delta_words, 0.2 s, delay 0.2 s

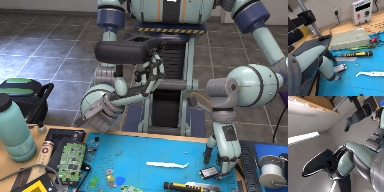R -16 303 481, 11 -95 29, 93 -1 -37, 57, tips 16 8 125, 24 81 125, 7 81 125, -10 43 56. L 179 613 405, -21 97 -9, -33 2 95, 25, tips 15 -19 124, 15 -75 125, 6 -43 75, -10 -40 66. Camera 1388, -1 65 76, 100 1 0

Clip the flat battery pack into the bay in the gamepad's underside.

R up 1 close 15t503542490i497479496m499480495r500500500 L down 9 close 1t501501500i499500500m500500500r500500500
